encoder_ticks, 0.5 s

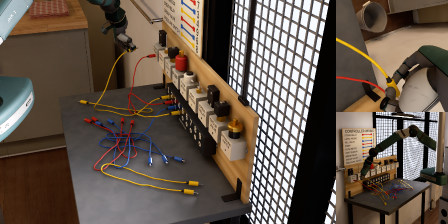R joints -66 46 77 28 -75, 365 610 191, 63 -1 -78, -51 75 -43, 0, tips 18 37 105, 18 59 107, 7 45 63. Torso joints 732. Base. Camera 722 -908 808, -12 86 -50, 99 14 0
1300,2574,2926,2363,1199,0,18,37,105,18,59,107,7,45,63,732,0,0,2048

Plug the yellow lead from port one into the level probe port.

1387,2599,2964,2293,1193,0,20,45,101,20,50,102,7,46,62,732,0,0,2048
